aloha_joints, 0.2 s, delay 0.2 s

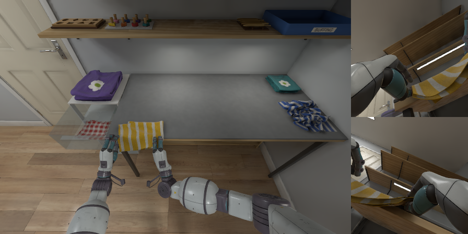R joints 40 19 -83 82 -105 -80 125, 585 107 811, 98 21 -7, 7 1 100, 0, tips 22 44 154, 30 64 155, 3 63 155. L joints 2 13 6 87 1 50 16, 588 337 812, 99 -10 -8, -8 -1 -100, 16, tips 21 -40 153, 30 -76 155, 6 -76 155. Torso joints 521. Base. Head 0 49. Camera 163 0 1492, 66 0 -75, 0 -100 0
[0.029, 0.221, 0.109, 1.521, 0.021, 0.881, 0.280, 0.13, 0.021, -0.040, 0.153, 0.030, -0.076, 0.155, 0.006, -0.076, 0.155, 0.701, 0.332, -1.457, 1.427, -1.825, -1.388, 2.184, 0.00, 0.022, 0.044, 0.154, 0.030, 0.064, 0.155, 0.003, 0.063, 0.155, 0.521, 0.000, 0.000, 0.000, -0.001, 0.850]

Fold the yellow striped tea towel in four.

[0.029, 0.221, 0.109, 1.521, 0.021, 0.881, 0.280, 0.13, 0.022, -0.041, 0.154, 0.030, -0.076, 0.155, 0.006, -0.076, 0.155, 0.701, 0.331, -1.457, 1.426, -1.824, -1.388, 2.185, 0.00, 0.027, 0.084, 0.136, 0.028, 0.035, 0.141, 0.006, 0.049, 0.147, 0.521, 0.000, 0.000, 0.000, 0.000, 0.848]
